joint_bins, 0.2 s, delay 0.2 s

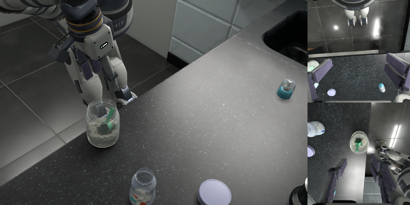R joints 157 49 62 59 -56 -110 -78, 437 -371 211, 0 22 -98, -100 0 0, 60. L joints 163 10 94 78 -40 -109 75, 279 4 291, 0 0 -100, 7 100 0, 120. Torso joints 390. Camera 848 -703 655, -44 56 -70, 73 68 9

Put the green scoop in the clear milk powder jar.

done
